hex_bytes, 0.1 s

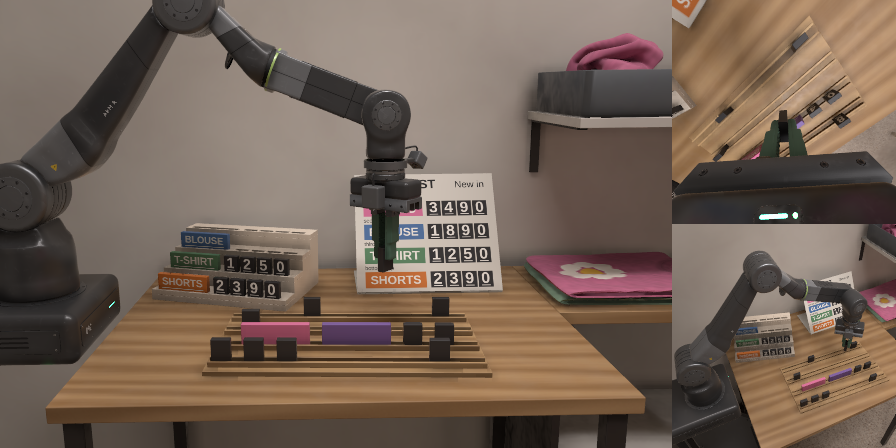R 78 271 1074, 0 100 0, 79 0 -62, 11. Base. Camera 1225, 0 20 98, 100 1 0

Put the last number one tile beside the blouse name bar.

8566E87DD8077FA681FFF800800800
